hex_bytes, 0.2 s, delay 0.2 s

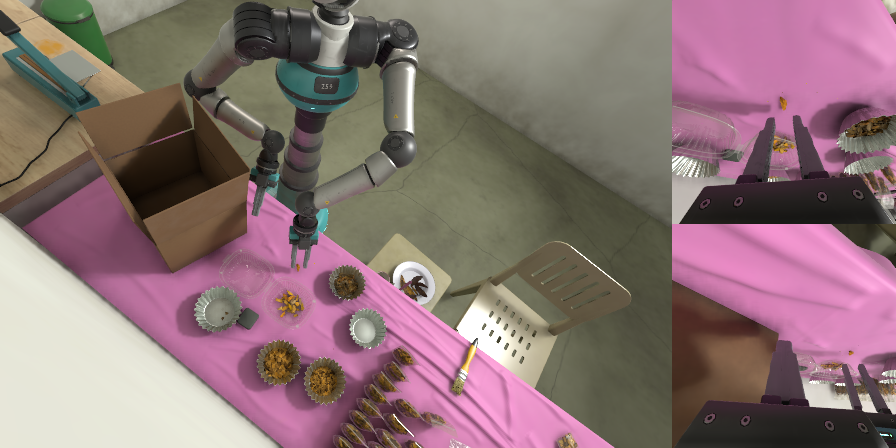R -48 957 550, -14 77 -63, 98 0 -22, 0. L 101 969 390, 3 92 -38, 100 0 8, 25. Camera 1013, 19 86 48, 98 -22 0

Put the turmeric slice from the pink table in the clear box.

7FC7FF7FC800800800F548478098878237F2811AE8
